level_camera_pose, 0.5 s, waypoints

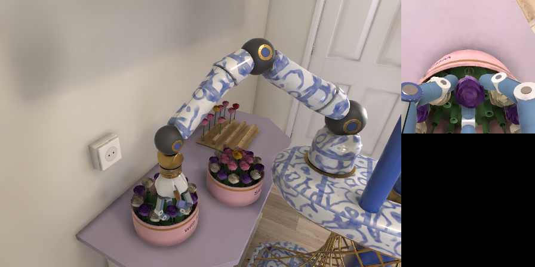R -66 593 531, 0 100 -1, -99 1 15, 29, tips 0 -22 147, 21 12 146, -18 11 146. Base. Camera 725, 2 52 86, 100 -3 0
R483648383500600499401501515029t500500500i500500500m500500500 B500500500

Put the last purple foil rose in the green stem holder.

R483652382500600499401500515034t500496500i502501500m497501500
